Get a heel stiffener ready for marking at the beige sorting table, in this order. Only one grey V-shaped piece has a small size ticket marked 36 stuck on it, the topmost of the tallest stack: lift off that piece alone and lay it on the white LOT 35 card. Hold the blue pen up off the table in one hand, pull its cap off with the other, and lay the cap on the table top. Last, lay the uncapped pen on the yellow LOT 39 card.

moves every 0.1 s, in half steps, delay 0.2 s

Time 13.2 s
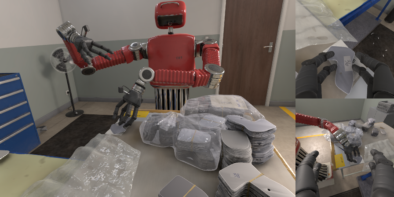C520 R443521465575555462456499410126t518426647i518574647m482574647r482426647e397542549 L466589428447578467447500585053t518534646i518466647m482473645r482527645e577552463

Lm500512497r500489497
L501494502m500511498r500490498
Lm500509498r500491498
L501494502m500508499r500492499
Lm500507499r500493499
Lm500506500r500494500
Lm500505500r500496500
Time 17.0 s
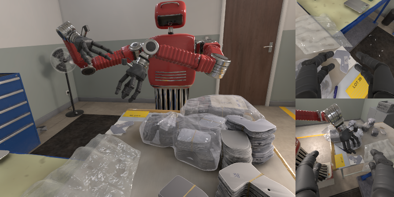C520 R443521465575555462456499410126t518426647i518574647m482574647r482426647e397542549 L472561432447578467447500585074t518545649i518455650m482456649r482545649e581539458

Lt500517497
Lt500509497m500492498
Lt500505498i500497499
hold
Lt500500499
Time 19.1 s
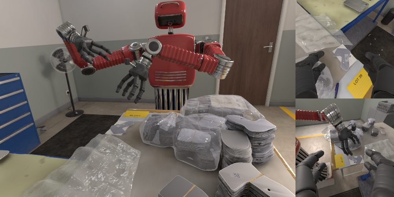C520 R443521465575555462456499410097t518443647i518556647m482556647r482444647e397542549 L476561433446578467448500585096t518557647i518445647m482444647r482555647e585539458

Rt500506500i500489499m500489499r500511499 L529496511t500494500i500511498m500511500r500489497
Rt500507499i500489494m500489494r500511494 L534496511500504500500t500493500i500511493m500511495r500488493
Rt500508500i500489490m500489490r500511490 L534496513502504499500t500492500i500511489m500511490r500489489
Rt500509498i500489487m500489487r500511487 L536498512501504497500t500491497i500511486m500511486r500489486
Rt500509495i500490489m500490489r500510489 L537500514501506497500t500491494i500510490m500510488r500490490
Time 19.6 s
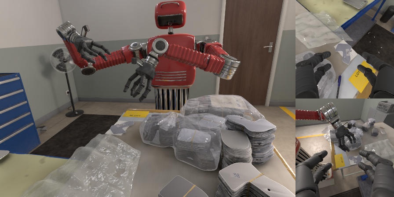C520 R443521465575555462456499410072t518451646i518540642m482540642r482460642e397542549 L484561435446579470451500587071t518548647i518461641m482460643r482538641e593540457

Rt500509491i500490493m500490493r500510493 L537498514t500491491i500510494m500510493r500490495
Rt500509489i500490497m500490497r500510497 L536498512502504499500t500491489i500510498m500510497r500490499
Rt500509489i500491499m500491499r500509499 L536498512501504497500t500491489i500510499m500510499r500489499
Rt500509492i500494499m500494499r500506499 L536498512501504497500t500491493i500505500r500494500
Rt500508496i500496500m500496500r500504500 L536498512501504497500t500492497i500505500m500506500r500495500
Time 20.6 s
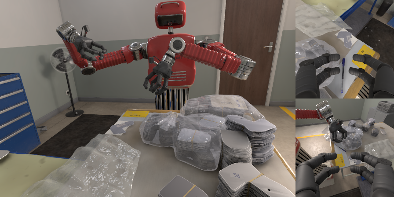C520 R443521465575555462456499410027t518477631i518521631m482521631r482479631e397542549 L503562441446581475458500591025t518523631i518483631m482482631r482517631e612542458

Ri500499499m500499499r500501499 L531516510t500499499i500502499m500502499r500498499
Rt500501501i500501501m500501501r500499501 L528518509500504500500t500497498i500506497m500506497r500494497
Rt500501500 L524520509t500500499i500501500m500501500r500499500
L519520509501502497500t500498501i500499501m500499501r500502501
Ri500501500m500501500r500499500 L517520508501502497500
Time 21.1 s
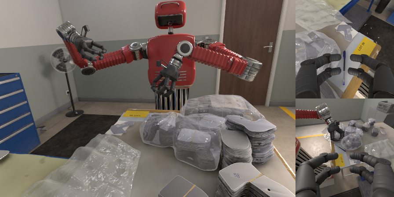C520 R443521465575555462456499410024t518479631i518519631m482519631r482481631e397542549 L511567444446581477461500592016t518518629i518486629m482486629r482514629e620545460

L513518505
L512516503500502500500i500499500m500499500
L509512505
L506510504
L503508503
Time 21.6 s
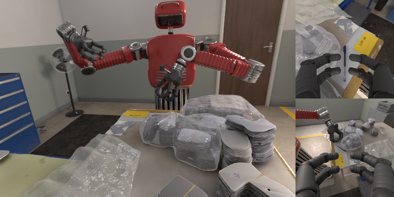C520 R443521465575555462456499410025t518480631i518520631m482520631r482480631e397542549 L514572445447582478462500593017t518517631i518483631m482483631r482517631e624548462

L503504503
hold
hold
hold
hold
hold
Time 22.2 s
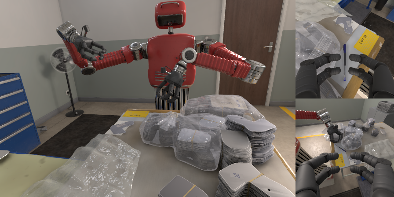C520 R443521465575555462456499410025t518480631i518520631m482520631r482480631e397542549 L515574445447582478462500593017t518517631i518483630m482483631r482517631e625549463

R502494504
hold
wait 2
L500512500
L500530500
L498552501
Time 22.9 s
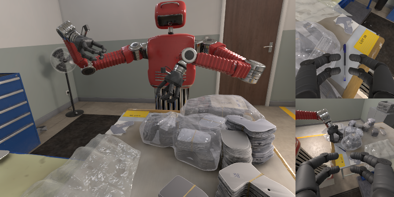C520 R443521465575555462456499410025t518480631i518520631m482520631r482480631e397542549 L515574445447582478462500593017t518517631i518483630m482483631r482517631e625549463

L496566502500498500500
L496566502
L498554501500498500500
L499540503
L501524502
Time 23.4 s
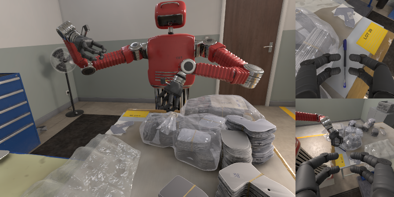C520 R443521465575555462456499410025t518480631i518520631m482520631r482480631e397542549 L514591445447582478461500592017t518517631i518483630m482483631r482517631e625557466

L501510502
hold
hold
hold
Lt500499500
Lt500496500i500504500m500504500r500496500
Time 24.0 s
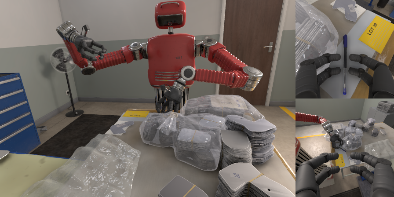C520 R443521465575555462456499410025t518480631i518520631m482520631r482480631e397542549 L514594445447582478461500592017t518517631i518483630m482483630r482517631e625559467

Lt500495500i500505500m500505500r500495500
hold
Lt500496500i500505500m500505500r500495500
Lt500497500i500505500m500505500r500495500
Lt500497500i500505500m500505500r500495500
Lt500496500i500505500m500505500r500495500
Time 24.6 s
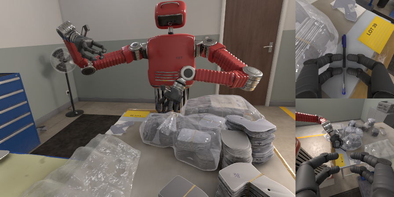C520 R443521465575555462456499410025t518480631i518520631m482520631r482480631e397542549 L514594445447582478461500592005t518510631i518490631m482489631r482512631e625559467

Lt500496500i500505500m500501500r500499500
Lt500496500i500505500m500499500r500500499
Lt500495500i500505500
Lt500495499i500506499
Lt500494498
Lt500497497i500505496m500502499r500498499
Lt500496496i500508495m500505498r500495498
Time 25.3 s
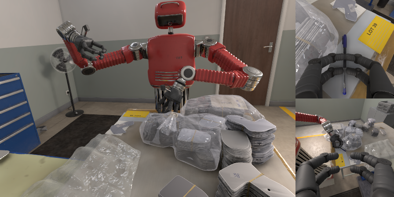C520 R443521465575555462456499410025t518480631i518520631m482520631r482480631e397542549 L514594445447582478461500592000t518506633i518494633m482490630r482511630e625559467

hold
Lt500495497
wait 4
L500494500
L500488500
L498482501
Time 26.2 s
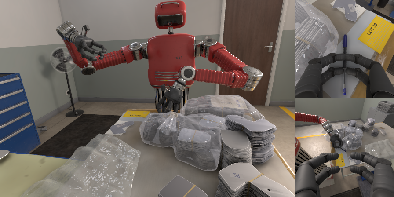C520 R443521465575555462456499410025t518480631i518520631m482520631r482480631e397542549 L514594445447582478461500592000t518506632i518495632m482491630r482510630e625558467

L499482503
L501486502
hold
Lt500497497i500505496m500503498r500497498
hold
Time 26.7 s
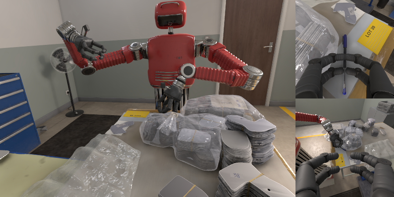C520 R443521465575555462456499410025t518480631i518520631m482520631r482480631e397542549 L514591445447582478461500592000t518506632i518494632m482491630r482510630e625557466

hold
Lt500497498i500505497
Lt500498498i500504498r500497499
hold
L499494503
L499488503
L501486502t500498498
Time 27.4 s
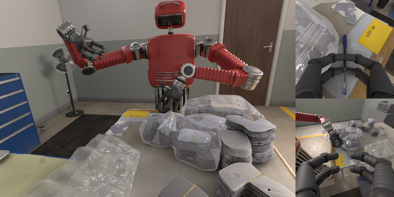C520 R443521465575555462456499410025t518480631i518520631m482520631r482480631e397542549 L514591445447582478461500592000t518507631i518494631m482491630r482510630e625557466

L501486502i500503497
L500488500
L500492500i500503498m500503499
Lt500498499
Lt500499499
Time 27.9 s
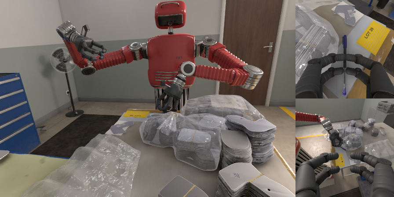C520 R443521465575555462456499410025t518480631i518520631m482520631r482480631e397542549 L514589445447582478461500592000t518507630i518494630m482491630r482510631e625556465

L501498502i500503498
Lt500498499m500505500r500495500
Lt500497499i500504498m500507500r500494501
Lm500507499
Lt500496499r500494499
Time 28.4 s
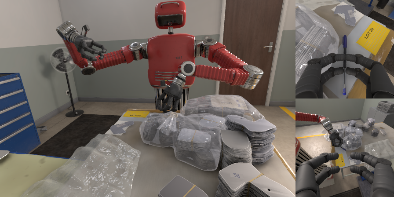C520 R443521465575555462456499410025t518480631i518520631m482520631r482480631e397542549 L514589445447582478461500592000t518507630i518495630m482491632r482510632e625556465

Li500505498
Lr500493497
hold
Li500506498
hold
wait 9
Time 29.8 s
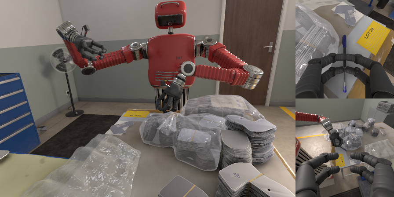C520 R443521465575555462456499410025t518480631i518520631m482520631r482480631e397542549 L514589445447582478461500592000t518506631i518495632m482492633r482509634e625556465

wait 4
R509502496503506497500 L501478502501498502500
R520506487507516492500 L501456502503496503500
R534512478513526490500 L500426500507492506500
R543516470518532486500 L497408499509488511500
R551518466519536483500 L492406497514480516500
R552520465520538480500 L489418494520474520500
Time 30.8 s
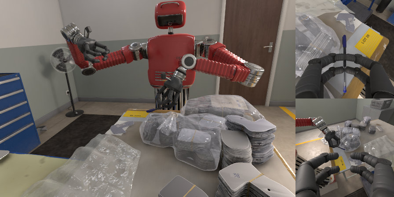C520 R450523460572553455442510419025t518480631i518520631m482520631r482480631e397543550 L513575444445580478456494589000t518506631i518495632m482492633r482509634e625551463

R552518465520538480500 L485440491524472524500
R552518464520538482500 L485456491522470525500
R552518464519540483500 L484466490522470525500
R553520463520540482500 L482466490522470525500
R552518465520540482500 L482468490522470525500
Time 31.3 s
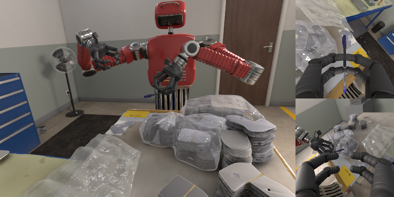C520 R464530448561551439421537452025t518480631i518520631m482520631r482480631e398545546 L509559442433571478438463569000t518506631i518495632m482492633r482509634e623550463

R552518465520538482500 L485470491522470525500
R553518463520540480500 L485470491522470525500
R553518463520540482500 L483468492522470525500
R552518464519538483500 L483468492521470523500
R552518464519538483500 L485470491521472521500
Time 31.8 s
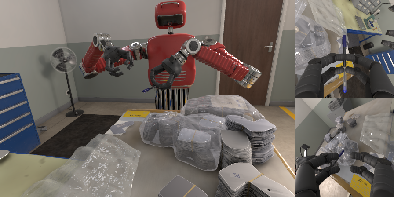C520 R478536438546555430418556490025t518480631i518520631m482520631r482480631e404547532 L504551439426561472434437540000t518506631i518495632m482492633r482509634e620555463

R552518465520538482500 L487474495515478519500
R549516467519536483500 L492482497510484513500
R540510473514528487500e561534442 L497490499505492506500
R526506484509520491500e568556452
R513504494e548544474 L499498503
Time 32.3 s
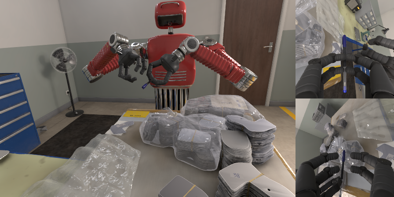C520 R489540429534560428429566522025t518480631i518520631m482520631r482480631e417551515 L502547437423555467437426523000t518506631i518495632m482492633r482509634e616557464

R504500498502504499500
R498496501
hold
hold
hold
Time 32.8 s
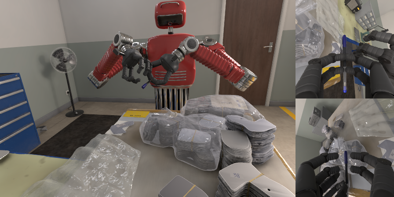C520 R490541428532561427430567525025t518480631i518520631m482520631r482480631e423557512 L502547437423555467437426523000t518506631i518495632m482492633r482509634e616557464

hold
hold
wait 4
R499504487t500502500i500498500m500498500r500502500e515514493
R499512474t500502499i500497499m500497499r500503499e530532489
R504520465498500501500t500505498i500493497m500493497r500507497e539540489
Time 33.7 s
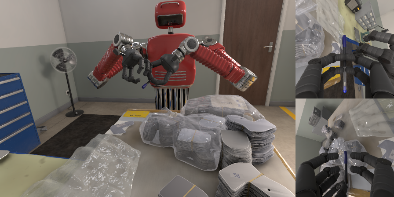C520 R490541427532561427430567525024t518480631i518520631m482520631r482480631e424558512 L502547437423555467437426523000t518506631i518495632m482492633r482509634e616557464

R508522468t500501500i500499500m500499500r500501500e540538491
R511520480t500502499i500496498m500496498r500504498e534534493
R514516492t500499502i500503502m500503502r500498502e525528497
R511508500t500499501i500502501m500502501r500498501e515516500
hold
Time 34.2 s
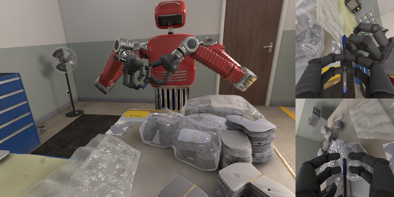C520 R492548420532561427430567525016t518483630i518515629m482515629r482485629e434566509 L502547437423555467437426523000t518506631i518495632m482492633r482509634e616557464

hold
R501498502500498500500
hold
hold
Rm500494502r500506502
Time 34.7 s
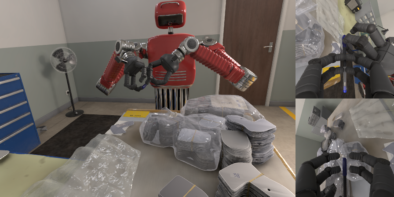C520 R492548420532561427430567524020t518482631i518518630m482518630r482482630e434567509 L502547437423555467437426523000t518506631i518495632m482492633r482509634e616557464

R501496502
Rm500492498r500508498
Rm500491496r500509496
Rm500490495r500510495
Rm500490494r500510494
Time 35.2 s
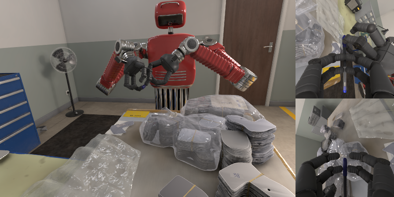C520 R492548420532561427430567524020t518482631i518518630m482512631r482488631e434567509 L502547437423555467437426523000t518506631i518495632m482492633r482509634e616557464

hold
Rr500510494
hold
hold
R499496498
R497496493
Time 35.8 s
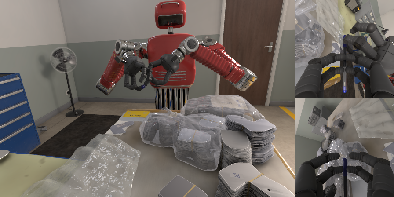C520 R492548420532561427430567524020t518482631i518518630m482511631r482489630e434567509 L502547437423555467437426523000t518506631i518495632m482492633r482509634e616557464

R496496491
R495496489
R495498485
R494498481
R492498477
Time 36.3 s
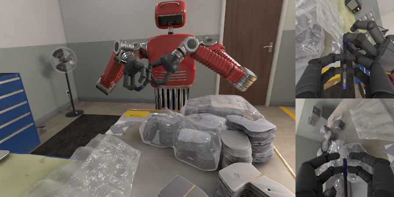C520 R491548417533561427430567524020t518482631i518518630m482511630r482489630e435566508 L502547437423555467437426523000t518506631i518495632m482492633r482509635e616557464

R490498474
R490498474
R492496477
R497496488
hold
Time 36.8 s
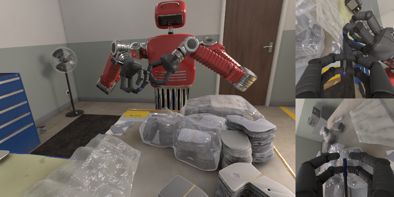C520 R489548410533561428430567524020t518482631i518518630m482511630r482489630e436565506 L502547437423555467437426523000t518506631i518495632m482492633r482509635e616557464

hold
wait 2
Lt500500499i500499499m500499499r500500498
Lt500504499i500495499m500496499r500503498
Lt500508500i500491499m500492499r500507498
Lt500510500i500490499m500490499r500510498
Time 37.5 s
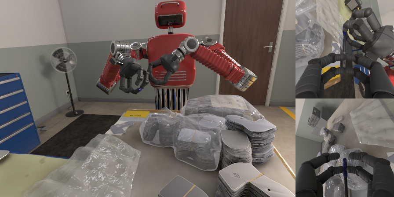C520 R489548410532561427430567524020t518482631i518518630m482511630r482490630e436565506 L502547437423555467437426523000t518508631i518493631m482493631r482507632e616557464

Lt500509500i500491500m500491500r500510499
Lm500494500
Lr500503500
hold
hold
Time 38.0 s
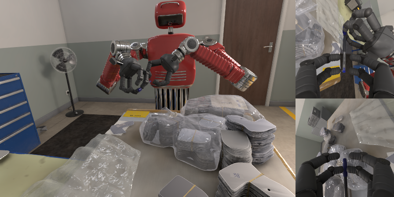C520 R489548410532561427430567524020t518482631i518518630m482511630r482490630e436565506 L502547437423555467437426523021t518519631i518482631m482482631r482518630e616557464

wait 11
L494500492
L489502481
L486502473
L485502472
L487502475
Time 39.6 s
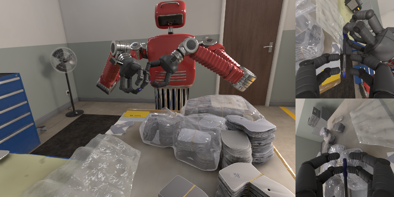C520 R489548410532561427430567524020t518482631i518518630m482511630r482490630e436565506 L500548433423555467437426523021t518519631i518482631m482482631r482518630e614557463

L489502481
L492500488
hold
hold
hold
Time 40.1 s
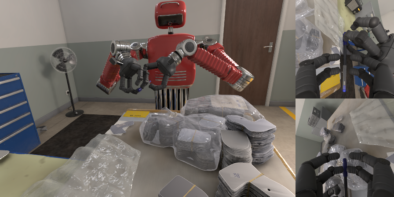C520 R489548410532561427430567524020t518482631i518518630m482511630r482490630e436565506 L497549429423555467437426523021t518519631i518482631m482482631r482518630e612557463

Lm500506502r500494502
Lm500508499r500493500
Lm500508498r500492499
Lm500509496r500491497
Lm500509497r500491497
Lm500508497r500491496
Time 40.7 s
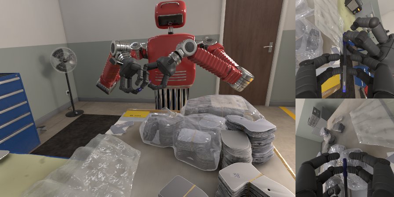C520 R489548410532561427430567524020t518482631i518518630m482511630r482490630e436565506 L497549429423555467437426523021t518519631i518482631m482489630r482512631e612557463

Lm500509496r500491495
Lm500509495
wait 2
R498496496
R497496493
R496496491
R495496489
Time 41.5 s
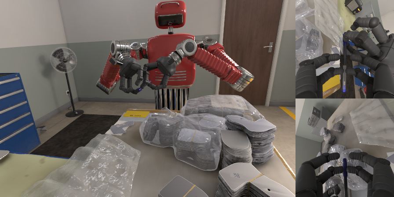C520 R489548409533561427430567524020t518482631i518518630m482511630r482490630e437564505 L497549428423555467437426523021t518519631i518482631m482491630r482510630e612557463

R493496484
R494498481
R492498477
R491496475
R491494475
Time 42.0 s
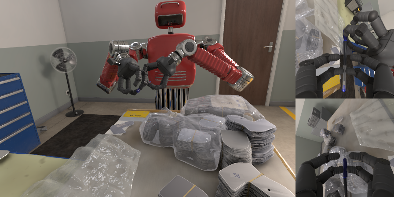C520 R487548404533561428430567524020t518482631i518518630m482511630r482490630e438563504 L497549429423555467437426523021t518519631i518482631m482491630r482510630e612557463

R493496479
R497496488
R499496498
hold
hold
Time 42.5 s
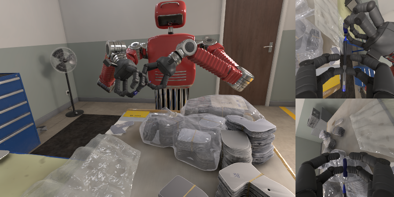C520 R486548399533561427430567524020t518482631i518518630m482511630r482490630e439561502 L497549429423555467437426523021t518519631i518482631m482491630r482510630e612557463

R496500502500496504500 L507498510497506497500
R494504501498490510500e487490501 L512500523493514494500
R491508500497480519500 L520502535487524491500
R487512499497474523500 L524502544481532487500
R484516498499470527500 L524504544480536485500
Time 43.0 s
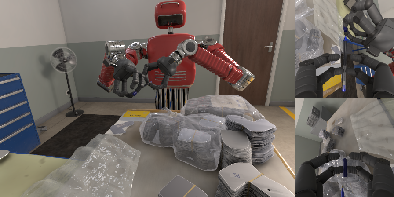C520 R484549399533562429423562518020t518482631i518518630m482511630r482490630e437559502 L499549433422556471437430532021t518519631i518482631m482491630r482510630e615556463

R484516498499470527500 L519506542480536485500
R484514498499470527500 L512508536480536485500
R484516498499470527500 L507510530480536485500
R484514498498470529500 L500512524480536485500
R484518498498470529500 L494514520480536485500
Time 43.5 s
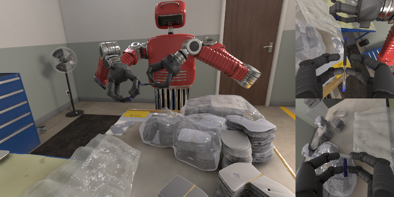C520 R481554398535569437410543497020t518482631i518518630m482511630r482490630e435554501 L504552442423562484443445561021t518519631i518482631m482491630r482510630e621553463

R486524498497470528500 L491514519480536485500
R488536499497470528500 L491514519480536485500
R493552499499472527500 L491514519480536485500
R498566501498474525500 L491514519480536485500
R503578501498478521500 L491514519480536485500
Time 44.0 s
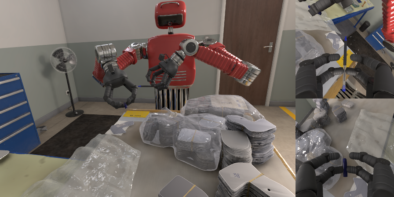C520 R477562398532577445406518470020t518482631i518518630m482511630r482490630e435552501 L502556447429570496461466586021t518519631i518482631m482491630r482510630e617549461

R505582502498484516500 L490512518480536485500
R506578504499488513500e503524507 L491512519480534485500
R506574504500488511500 L491512519480534485500
R505560502499490507500 L491514519481536487500
R503544503500496504500 L492512517482532489500
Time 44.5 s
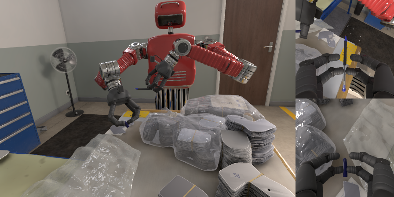C520 R478586398528582450411502454020t518482631i518518630m482511630r482490630e436558502 L500562453441580505492489599021t518519631i518482631m482491630r482510630e610545459

R503530503 L494510516486524489500
R503516501 L496504511490516492500
R501508502 L496500506494510496500
hold
hold
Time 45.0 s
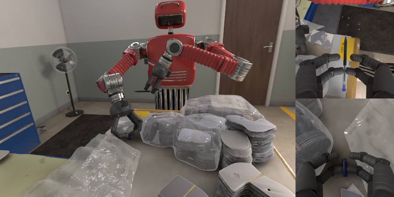C520 R478594398527583451412501452020t518482631i518518630m482511630r482490630e437562503 L498564456449586506512500599021t518519631i518482631m482491630r482510630e605543457

hold
hold
hold
hold
hold
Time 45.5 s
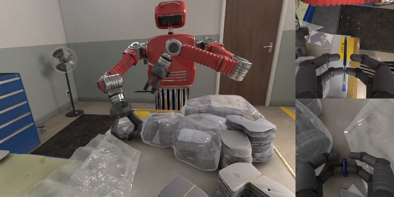C520 R478594398527583451412501452020t518482631i518518630m482511630r482490630e437562503 L498564456449586506512500599021t518519631i518482631m482491630r482510630e605543457

hold
Rt500501500i500499500m500507500r500493501
Rt500497500i500503500m500512500r500487501
Rm500513500r500485501
Rm500508501r500491501
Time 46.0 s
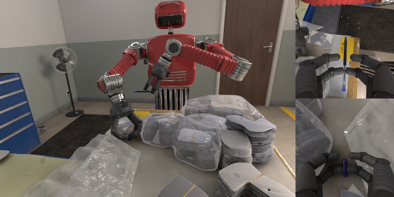C520 R478594398527583451412501452020t518482631i518518630m482515630r482485630e437562503 L498564456449586506512500599021t518519631i518482631m482491630r482510630e605543457

Rm500501500r500498500
Rr500502500
Rm500498500
hold
hold
hold
